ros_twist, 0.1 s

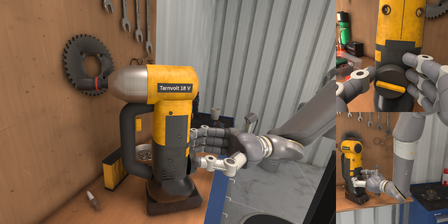R 524 485 159, 81 59 0, 59 -81 1, 50, tips 0 -39 175, 30 26 176, 0 35 178, -30 40 178. Camera 465 824 366, 37 -88 -30, -92 -40 4

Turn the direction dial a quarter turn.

twist: {linear: {x: -0.012, y: 0.013, z: -0.008}, angular: {x: -0.55, y: -0.43, z: 0.01}}
gripper: {position: 0.035}
thumb: {thumb_x: 0.000, thumb_y: 0.000, thumb_z: 0.000}
index: {index_x: 0.000, index_y: 0.000, index_z: 0.000}
middle: {middle_x: 0.000, middle_y: 0.000, middle_z: 0.000}
ring: {ring_x: 0.000, ring_y: 0.000, ring_z: 0.000}
